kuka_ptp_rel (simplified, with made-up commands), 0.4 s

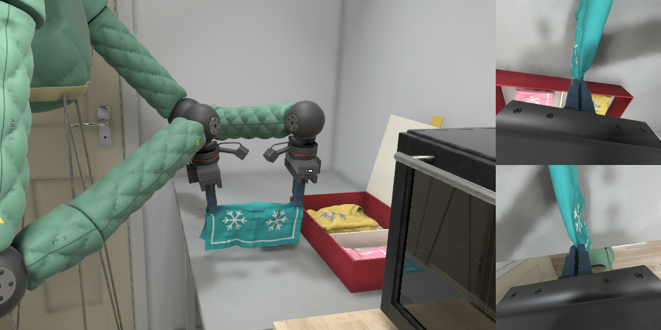R joints -10 22 -29 134 15 -101 44, 425 -111 136, 16 13 -98, -8 -99 -14, 4. L joints 41 10 -69 94 38 -107 -116, 634 -131 137, 2 15 -99, 10 98 15, 3. Torso joints 938. Base. Camera 199 -1071 506, 30 92 -26, 95 -31 1

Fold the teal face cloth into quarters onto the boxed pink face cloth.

R: PTP_REL {A1 -1.61, A2 1.03, A3 1.82, A4 -0.98, A5 2.08, A6 3.27, A7 -0.90}
R: GRIP(3.8)
L: PTP_REL {A1 -0.03, A2 -1.28, A3 -1.26, A4 -2.18, A5 -1.01, A6 0.38, A7 0.27}
L: GRIP(3.6)
